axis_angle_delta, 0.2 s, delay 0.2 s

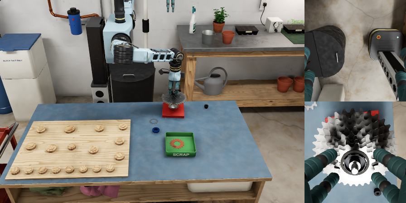R 385 -357 154, 0 0 -100, 17 99 0, 45, tips 18 -31 131, 19 31 131, -19 31 131, -19 -31 131. L 383 422 397, 0 0 -100, 0 -100 0, 112, tips 19 66 131, 19 -66 131, -19 -66 131, -19 66 131. Base. Camera 277 -1733 1031, -1 82 -57, 100 1 0

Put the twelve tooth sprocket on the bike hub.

right position: -3.2 -2.5 2.8; rotation: 0.00 -0.01 -1.00 3.3; gripper: 4.5; thumb: 0.0 0.0 0.0; index: 0.0 0.0 0.0; middle: 0.0 0.0 0.0; ring: 0.0 0.0 0.0
left position: 0.0 0.0 0.0
